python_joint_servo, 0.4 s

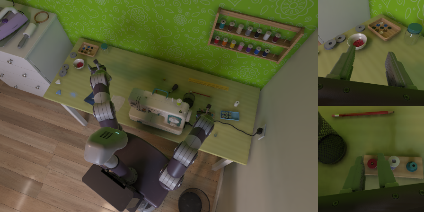R joints 1 41 41 79 137 30 18, 584 -118 49, 62 33 -71, 46 -89 -1, 26. L joints 48 29 47 75 33 -40 146, 392 681 175, 29 86 -42, 87 -42 -27, 56. Torso joints 676. Base. Camera -65 -207 1464, 33 23 -92, 57 -82 -1
right.servo_j([0.011, 0.718, 0.718, 1.386, 2.389, 0.517, 0.322])
right.gripper.move(0.026)
left.servo_j([0.844, 0.510, 0.827, 1.309, 0.582, -0.703, 2.551])
left.gripper.move(0.056)
torso.move(0.676)
base.move(0.000, 0.000, 0.000)

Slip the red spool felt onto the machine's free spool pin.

right.servo_j([-0.003, 0.794, 0.708, 1.314, 2.408, 0.511, 0.317])
